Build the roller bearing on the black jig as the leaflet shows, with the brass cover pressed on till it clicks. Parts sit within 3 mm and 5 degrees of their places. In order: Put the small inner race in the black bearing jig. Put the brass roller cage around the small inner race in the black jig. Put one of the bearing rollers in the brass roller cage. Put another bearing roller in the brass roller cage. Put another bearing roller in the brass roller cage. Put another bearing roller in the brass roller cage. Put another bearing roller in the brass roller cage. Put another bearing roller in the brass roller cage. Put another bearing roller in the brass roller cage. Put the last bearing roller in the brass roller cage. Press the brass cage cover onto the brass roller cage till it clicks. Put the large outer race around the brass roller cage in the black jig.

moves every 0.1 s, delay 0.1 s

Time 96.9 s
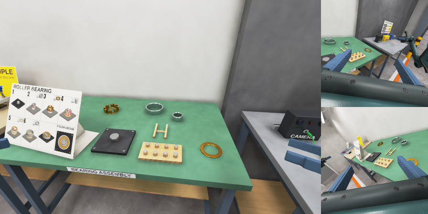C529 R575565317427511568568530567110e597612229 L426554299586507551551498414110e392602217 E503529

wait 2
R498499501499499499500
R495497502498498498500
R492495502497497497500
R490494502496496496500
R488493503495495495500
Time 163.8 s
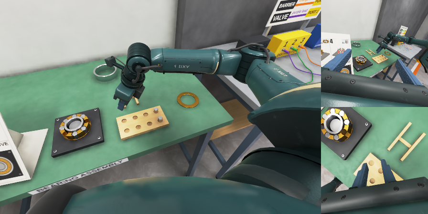C548 R467602346463592512531500595033e563556338 L399547247541507591591498459110e417595160 E469548

R549510515500506500500
R546514514500506500500
R532523510500504499500
R516529505500502499500
R506525502e502503498
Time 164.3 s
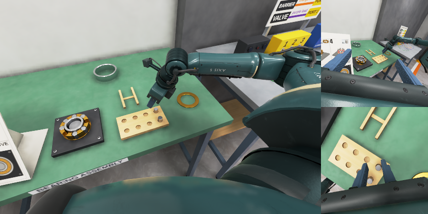C548 R491610353464592517542500591033e584555329 L399547247541507591591498459110e417595160 E469548

R502515501
R500506500
hold
hold
hold
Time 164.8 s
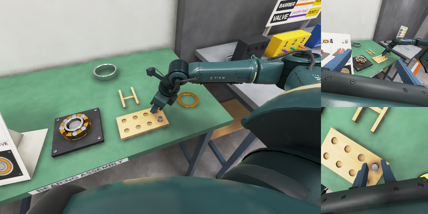C548 R492617354465592517542500591033e585556329 L399547247541507591591498459110e417595160 E469548

R500500500500500500477
hold
hold
hold
hold
hold
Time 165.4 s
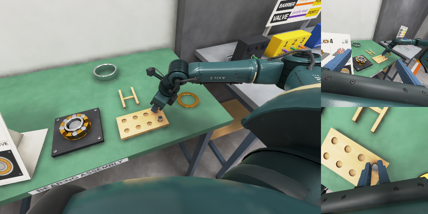C548 R492617354464592517542500591017e585556329 L399547247541507591591498459110e417595160 E469548

R500496500
R500488500
R494477499500499500500
R483467495500497500500
R469468491500494500500
R457477488500491500500
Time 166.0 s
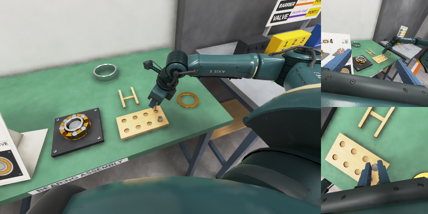C548 R491610353464592516541500591017e583554330 L399547247541507591591498459110e417595160 E469548

R450487486500489500500
R448493485500489500500
R447497484500489500500e451502512
R447499484500489501500
R448500485500489501500
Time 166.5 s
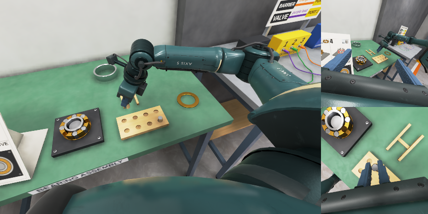C548 R463601345462592509522500598017e559556339 L399547247541507591591498459110e417595160 E469548

R448501485500489500500
R449502485500489500500
R450505485500490501500
R460509488501492501500
R476512493501495501500
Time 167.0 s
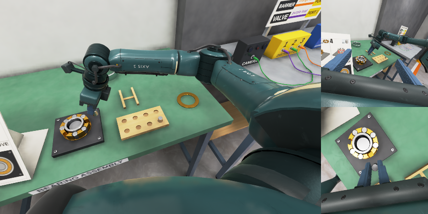C548 R438602338461592501503501600017e531558338 L399548247541507591591498459110e418595160 E469548

R489510497
hold
R500500500500500500500
R501500501
R500500501
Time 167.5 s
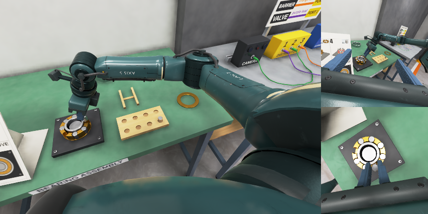C548 R428606335461592499497500600017e525559337 L399548247541507591591498459110e417595160 E469548

hold
hold
R499501500
R499504501
R500510500
R500513500
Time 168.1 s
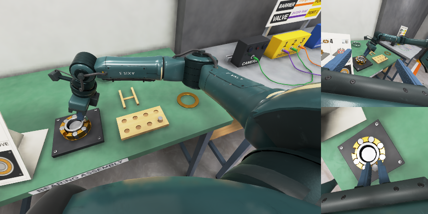C548 R428607335461592499497500600017e525560336 L399548247541507591591498459110e417595160 E469548

R500514500
R500511500
hold
hold
hold
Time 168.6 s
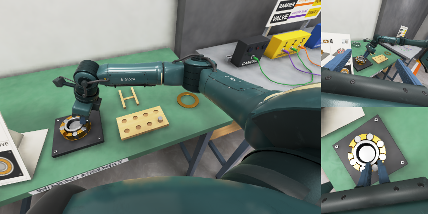C548 R428612335460592499497500600017e525562336 L399548247541507591591498459110e417595160 E469548

hold
R501501500500500500515
R500501500500500500507
R500501500
hold
R500496500
R500488500
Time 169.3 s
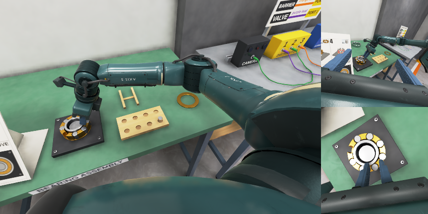C548 R428612335460592499497500600024e525562336 L399548247541507591591498459110e417595160 E469548

R507479501500501500500
R520473502500504500500
R535477504500507500508
R546486505500508500500
R553496505499509499500
